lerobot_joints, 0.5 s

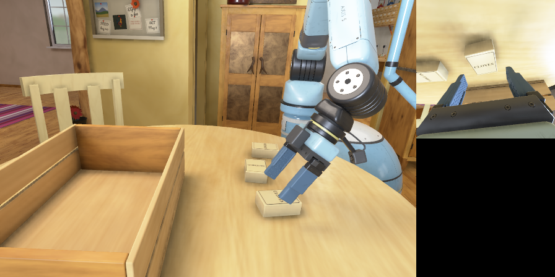R joints -83 46 5 93 -55 44 114, 330 735 822, 53 12 -84, -23 97 0, 84. Camera 411 1231 1091, 13 -93 -35, -99 -14 3
{"j1.pos": -82.6, "j2.pos": 45.9, "j3.pos": 4.7, "j4.pos": 93.4, "j5.pos": -54.7, "j6.pos": 44.3, "j7.pos": 113.8, "grip.pos": 89}

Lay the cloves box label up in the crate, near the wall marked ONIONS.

{"j1.pos": -82.4, "j2.pos": 46.8, "j3.pos": 5.0, "j4.pos": 94.4, "j5.pos": -57.5, "j6.pos": 42.5, "j7.pos": 115.6, "grip.pos": 89}
